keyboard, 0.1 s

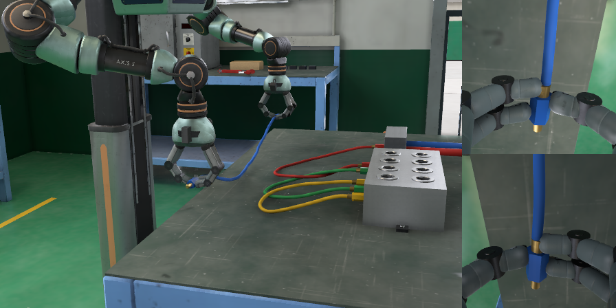R -81 345 1104, 0 100 0, 95 0 -30, 8, tips 0 -16 130, 12 7 129, -12 11 130. L 148 342 1830, 1 100 0, -95 1 30, 9, tips 0 17 130, 12 -5 132, -12 -14 131. Base. Camera 1256, -1 24 97, 100 2 0

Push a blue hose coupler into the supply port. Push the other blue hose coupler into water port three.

R> d2 x8 L> d2 f1 x9 B 19 7 0.0
